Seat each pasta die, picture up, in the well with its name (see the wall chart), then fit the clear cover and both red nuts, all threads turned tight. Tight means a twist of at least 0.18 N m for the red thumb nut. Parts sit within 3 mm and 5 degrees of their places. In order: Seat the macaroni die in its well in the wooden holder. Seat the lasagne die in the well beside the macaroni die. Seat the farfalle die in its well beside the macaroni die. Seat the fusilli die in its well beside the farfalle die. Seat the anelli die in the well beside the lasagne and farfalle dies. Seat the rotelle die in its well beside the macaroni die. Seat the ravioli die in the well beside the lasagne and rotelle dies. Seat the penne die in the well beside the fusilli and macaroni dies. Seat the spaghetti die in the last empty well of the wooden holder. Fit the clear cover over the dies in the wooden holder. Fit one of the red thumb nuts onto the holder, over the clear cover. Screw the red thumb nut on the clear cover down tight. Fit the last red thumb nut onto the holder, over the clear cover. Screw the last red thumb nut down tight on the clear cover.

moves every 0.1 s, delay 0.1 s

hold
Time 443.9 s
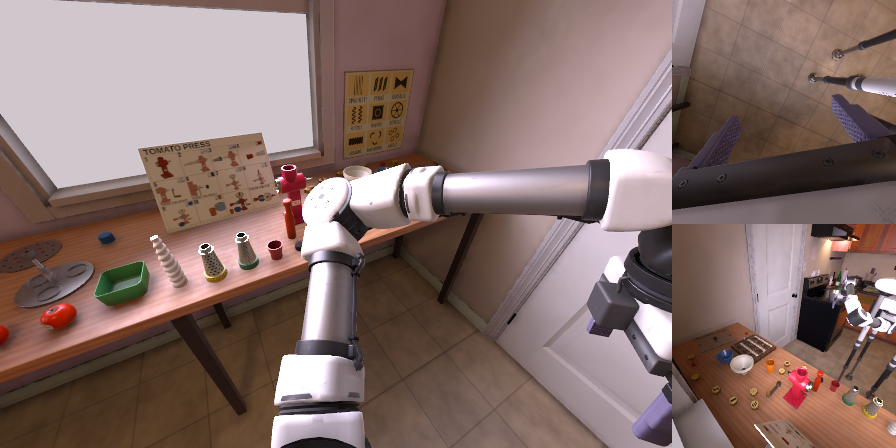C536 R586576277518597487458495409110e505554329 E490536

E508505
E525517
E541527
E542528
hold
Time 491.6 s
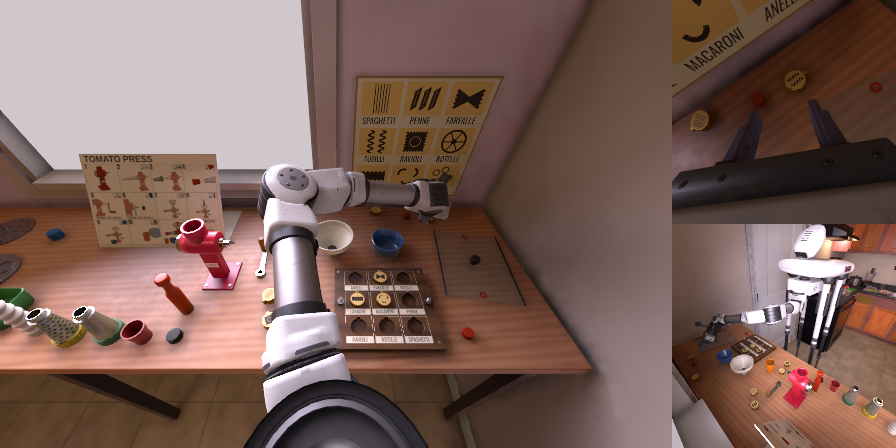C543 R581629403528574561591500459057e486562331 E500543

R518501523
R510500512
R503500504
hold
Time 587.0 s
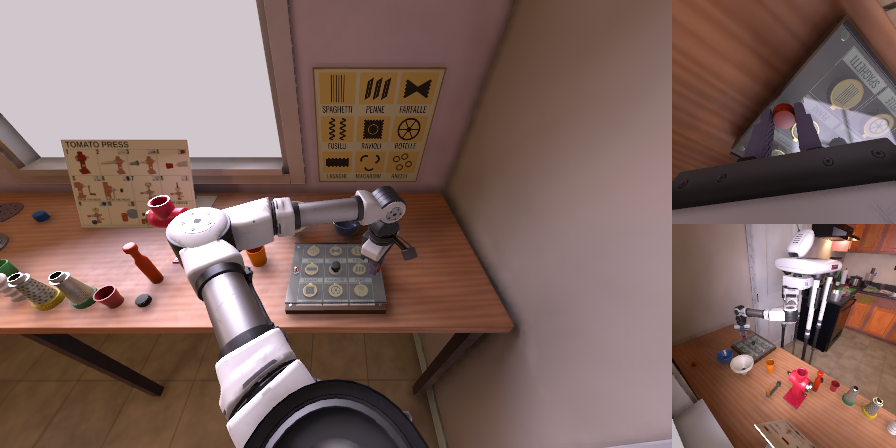C543 R533640351501600501432501427025e450573316 E500543

R500501500499557502500
R500501500500557502500
R500501500500557502500
R500501500500557502500
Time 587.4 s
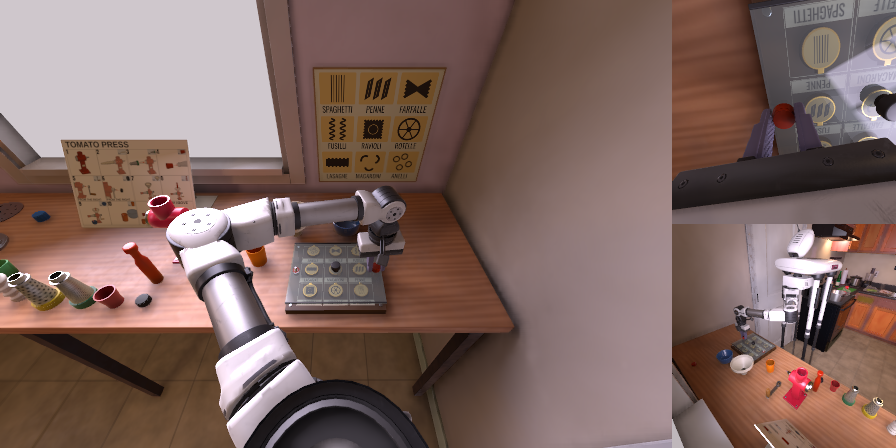C543 R533640351501600500400501500025e450573316 E500543

R500501500500557501500
R500501500500553501500
R500501500500546501500e500520502
R500501500500532501500
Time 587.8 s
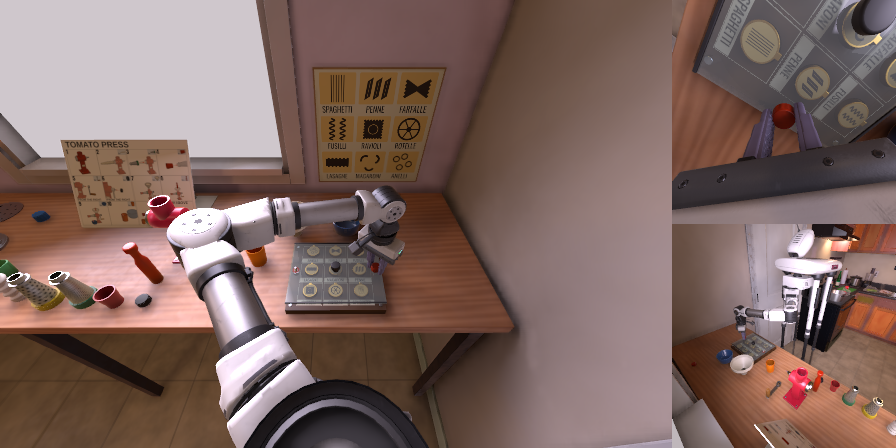C543 R533640351501600500430501572025e450573316 E500543

R500501500500515501500
hold
hold
R500501500500500501510
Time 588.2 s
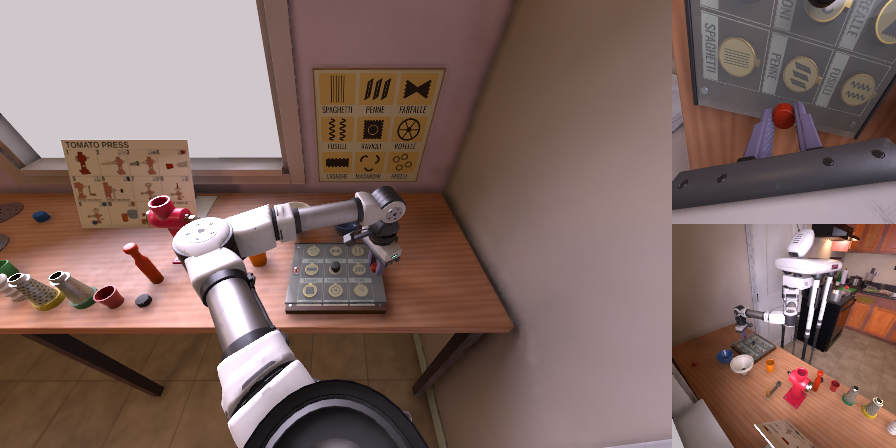C543 R533640351501600500454501589025e450579316 E500543

hold
hold
hold
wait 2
R500499500501497500500
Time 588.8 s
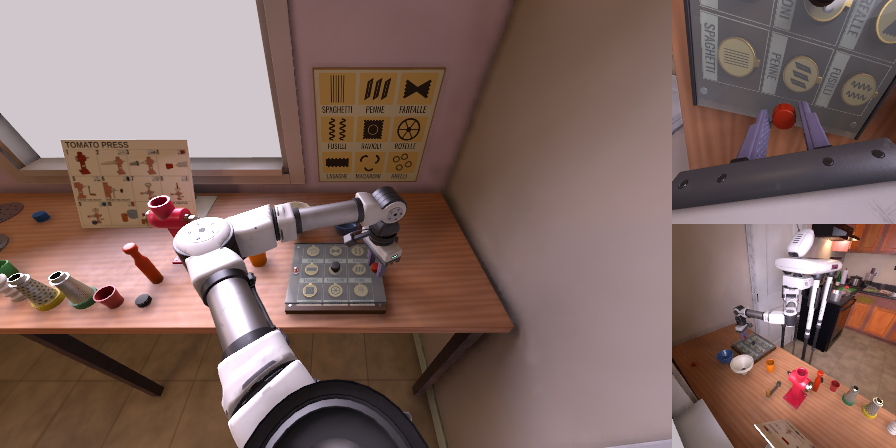C543 R533640351500600500454501589035e450579316 E500543

R500499500501485500500
R500500500500470500500
R500500500500456500500
R500500500500448501500
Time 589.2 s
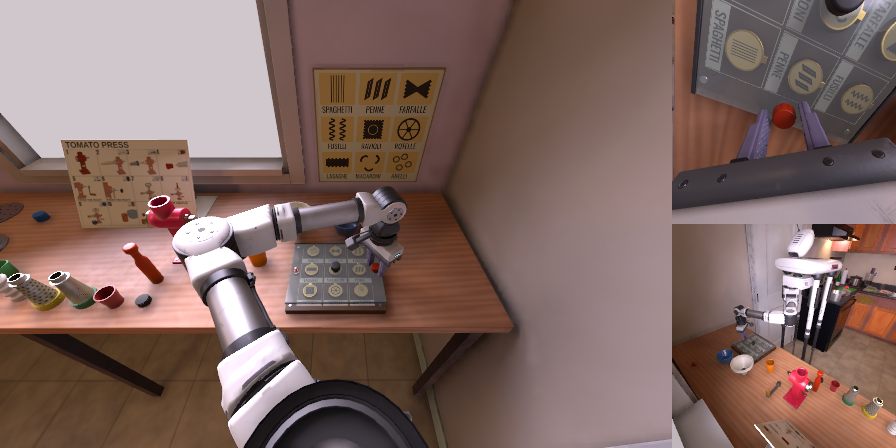C543 R533640351500600500436500577035e450578316 E500543

R500500500500444501500
R500500500501443500500
R500500500501443500500
R500500500501443500500
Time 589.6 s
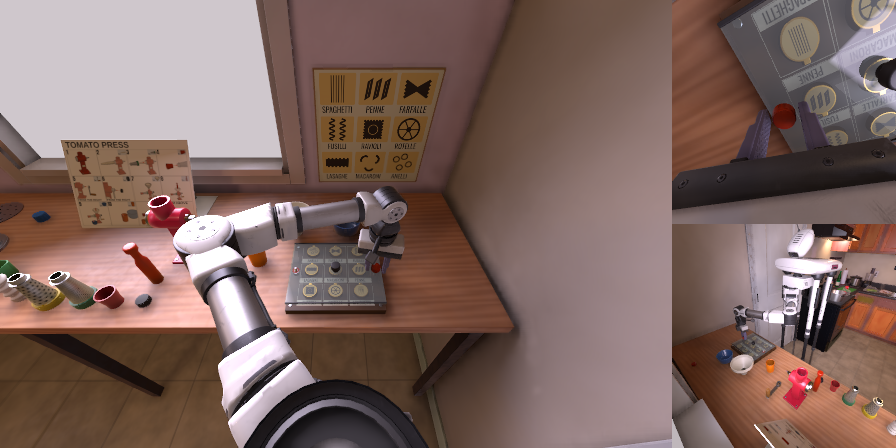C543 R533640351500600500400500509035e450578316 E500543

R500500500500443500500
R500500500500443500500
R500500500501443500500
R500500500501443500500
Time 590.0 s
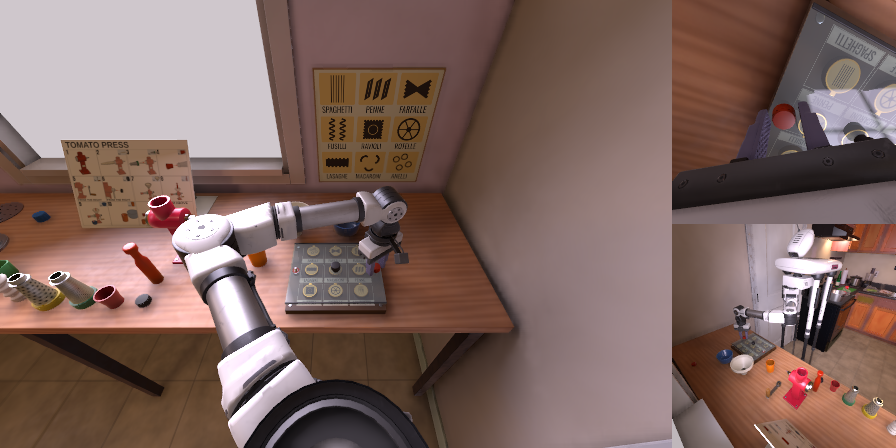C543 R533640351500600500425500433035e450577316 E500543

R500500500501443500500
R500500500500443500500
R500500500500443500500
R500500500500443500500
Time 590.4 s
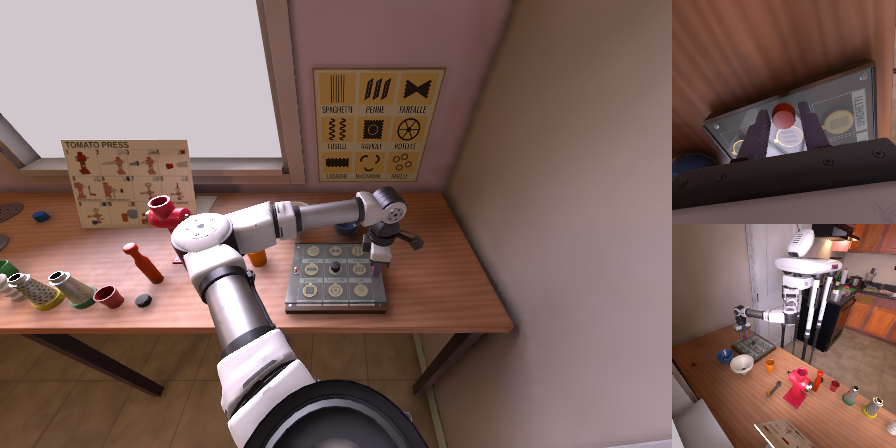C543 R533640351500600500498500400035e450576316 E500543

R500500500501443501500
R500500500501443501500
R500500500501443500500
R500500500501443500500
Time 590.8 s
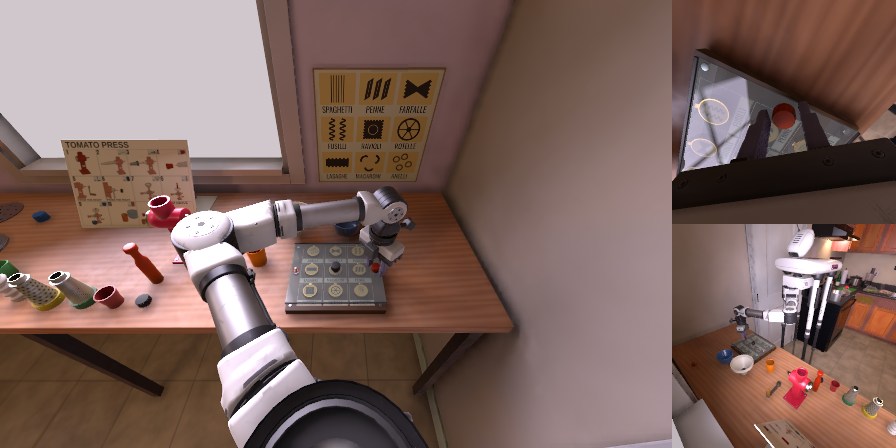C543 R533640351500600500572500431035e450575316 E500543

R500500500500443500500
R500500500500443500500
R500500500501443500500
R500500500501443500500
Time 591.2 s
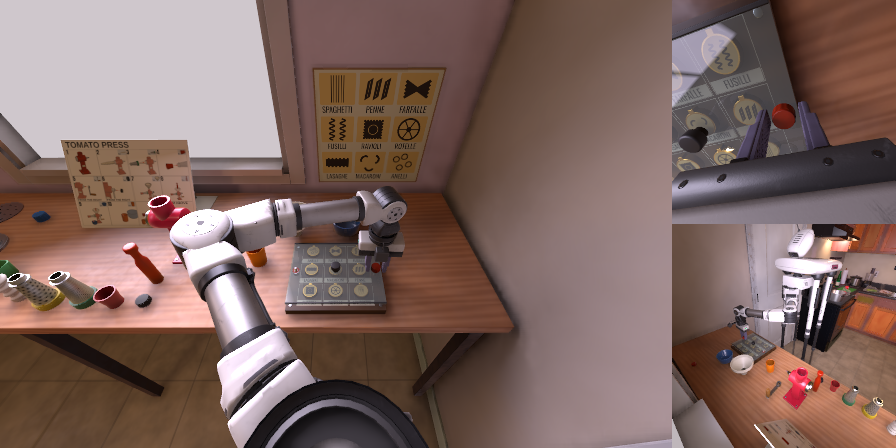C543 R533640351500600500600500506035e450574316 E500543

R500500500500443500500
R500500500500443500500
R500500500501443501500
R500500500501444501500
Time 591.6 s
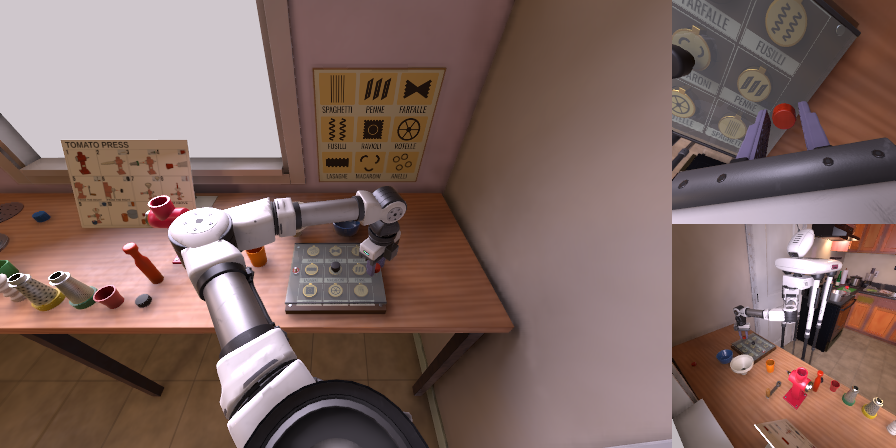C543 R533640351501600500564500577035e450573316 E500543

R501500500500451500500
R500500500500461500500
R500500500500477500500
R500500500500491500500
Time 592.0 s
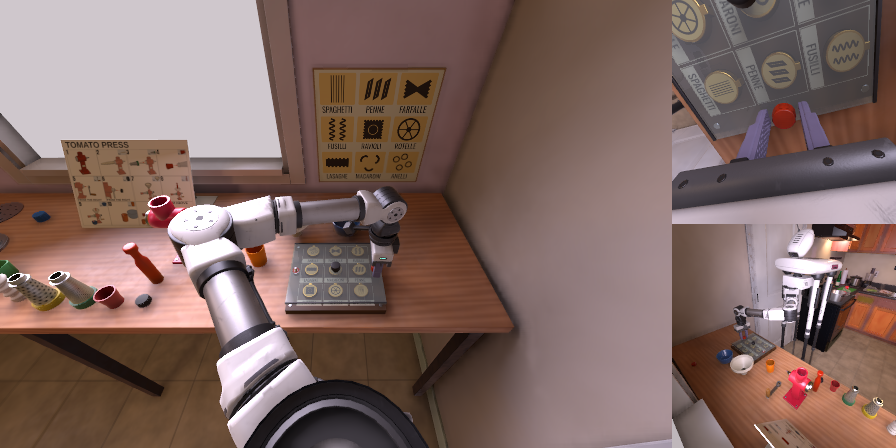C543 R533640351500600500499500600035e451572316 E500543

hold
R500500500500500500477
hold
hold
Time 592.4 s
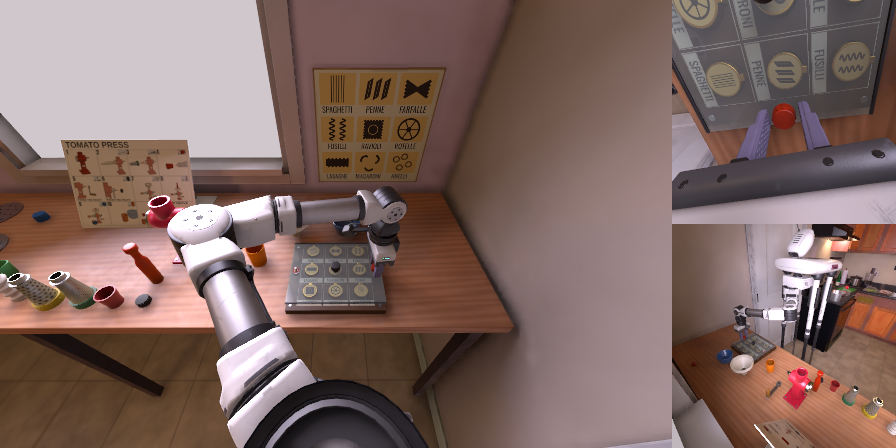C543 R533640351500600500491500600035e451572316 E500543

hold
hold
hold
R500500500500503500500
R500500500500515500500
